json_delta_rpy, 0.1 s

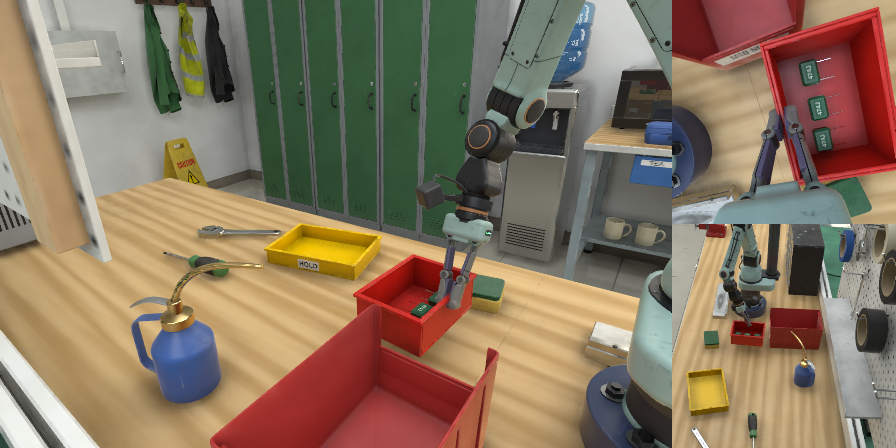R 251 0 105, 2 41 -91, 100 -7 0, 3. Camera 70 444 402, 59 -71 -38, -78 -62 -5

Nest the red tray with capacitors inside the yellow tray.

{"arm": {"position": {"x": 9.4, "y": -2.8, "z": 2.1}, "rotation": {"roll": 0.0, "pitch": 0.1, "yaw": -1.7}, "grip": 0.00}}
